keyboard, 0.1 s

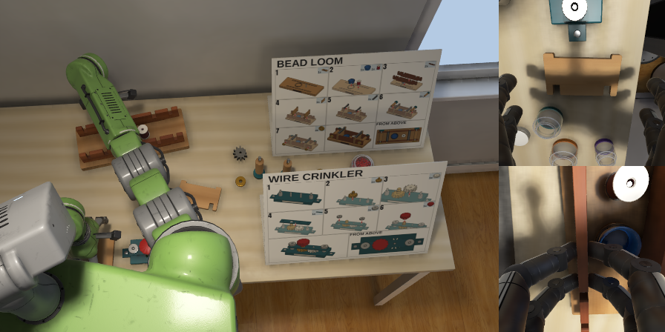R -375 1412 696, 2 100 -1, 22 -1 -97, 3, tips 19 -9 146, 18 10 146, -18 11 146, -18 -8 146. L -382 1389 335, 0 100 0, 1 0 -100, 126, tips 18 73 146, 18 -73 147, -18 -73 147, -18 73 147. Base. Camera 1469, 0 93 37, 100 0 0

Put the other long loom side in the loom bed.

R> x3 thumb 0 -17 7 index 0 26 15 middle 0 24 13 ring 0 -24 14
